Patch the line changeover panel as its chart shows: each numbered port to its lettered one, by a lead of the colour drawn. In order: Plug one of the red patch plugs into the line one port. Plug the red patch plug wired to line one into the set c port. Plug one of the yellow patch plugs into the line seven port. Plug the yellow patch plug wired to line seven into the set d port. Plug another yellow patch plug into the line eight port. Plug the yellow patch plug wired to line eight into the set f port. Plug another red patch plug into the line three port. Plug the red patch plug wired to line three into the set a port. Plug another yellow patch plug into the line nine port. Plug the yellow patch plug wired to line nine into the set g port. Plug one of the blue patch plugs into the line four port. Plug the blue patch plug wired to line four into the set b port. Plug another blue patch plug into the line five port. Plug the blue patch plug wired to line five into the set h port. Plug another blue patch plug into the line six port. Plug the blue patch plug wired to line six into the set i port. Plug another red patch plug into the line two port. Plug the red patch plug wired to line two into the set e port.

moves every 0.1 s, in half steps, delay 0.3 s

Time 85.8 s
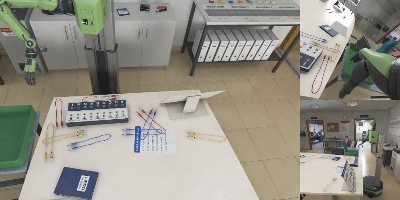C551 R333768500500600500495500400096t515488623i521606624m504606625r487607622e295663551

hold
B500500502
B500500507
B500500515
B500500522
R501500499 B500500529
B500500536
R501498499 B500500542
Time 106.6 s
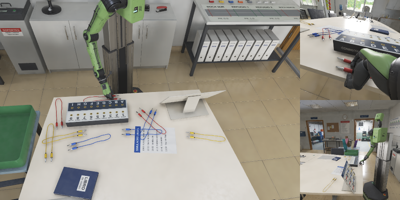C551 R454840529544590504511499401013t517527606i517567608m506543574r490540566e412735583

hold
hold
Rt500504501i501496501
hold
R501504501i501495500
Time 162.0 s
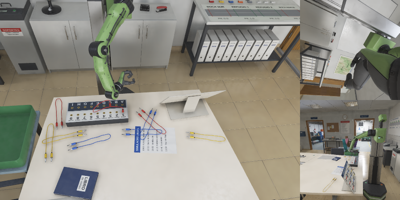C551 R492761510589513543462471588013t517527606i518567608m506543574r490540566e442694491

B457500500
B469500500
B482500501
B494500499
B500500493
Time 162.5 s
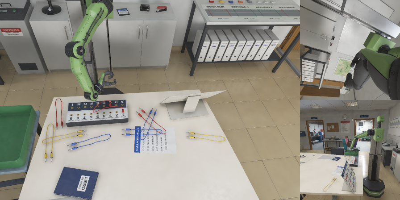C551 R462761506589513543462471588013t517527606i518567608m506543574r490540566e412694486

R504500502500500500500 B501500483
B500500473
B500500463
B500500454
B500500446
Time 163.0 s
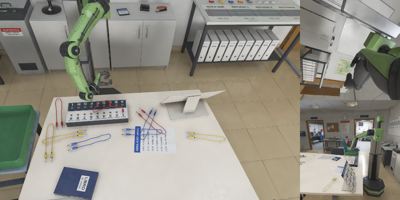C551 R457761505590513541464471589013t517527606i518567608m506543574r490540566e405694486

R500500500 B500500439
B500500434
B500500429
B500500425
B500500422
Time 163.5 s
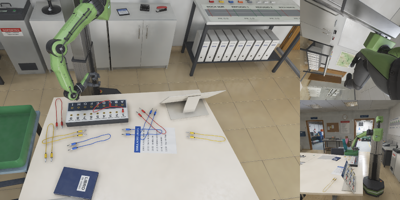C551 R438761498596513523481471594013t517527606i518567608m506543574r490540566e385694489

B500500420
B500500420
B500500422
B500500424
B500500428
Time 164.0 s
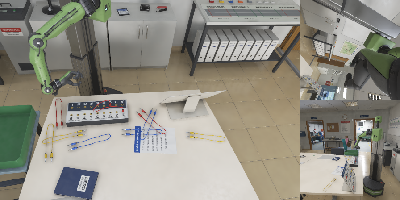C551 R408761495599513495509471595013t517527606i518567608m506543574r490540566e354694502

B500500433
B500500439
B500500446
B500500455
R503500500 B500500463
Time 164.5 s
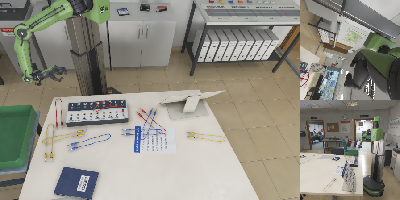C551 R379761501594513467535471589013t517527606i518567608m506543574r490540566e330694523

B500500472
B500500482
R501500499 B500500492
R503500497
hold
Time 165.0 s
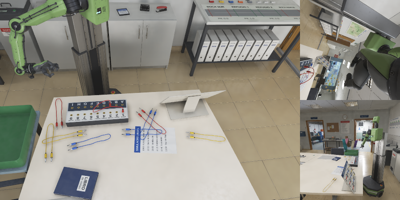C551 R364761508587513453549471582013t517527606i518567608m506543574r490540566e318694537

hold
hold
R507518488508504509500
R514540471521508519500
R521560453533516529500
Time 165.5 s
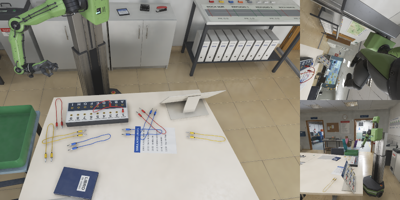C551 R363761509586513451550471581013t517527606i518567608m506543574r490540566e318694539

R525574436543524537500
R521578426548532537500
R515574420550538536500
R511568418547544533500
R507560417546550528500
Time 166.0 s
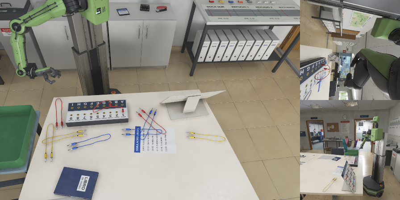C551 R366774499575541449565465567013t517527606i518567608m506543574r490540566e319697536

R504550417545554524500
R501540417542558518500
R500532415536562512500
R498524416532566508500
R500516418528568504500
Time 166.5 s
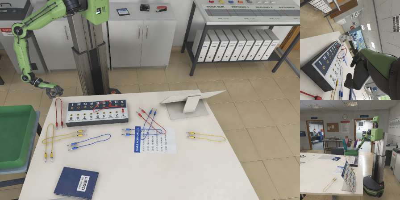C551 R368793476536581453593467516013t517527606i518567608m506543574r490540566e323701531

R498506419524570499500
R500498421521570494500
R498492422516570491500
R498486425513570488500
R498478428510572485500
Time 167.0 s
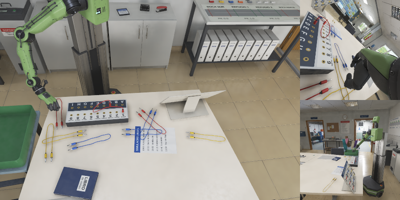C551 R366799454507595468584477450013t517527606i518567608m506543574r490540566e327704526

R498472431505570482500
R498468433501570480500
R498464436498570477500
R498458439495568474500
R496452443492568474500
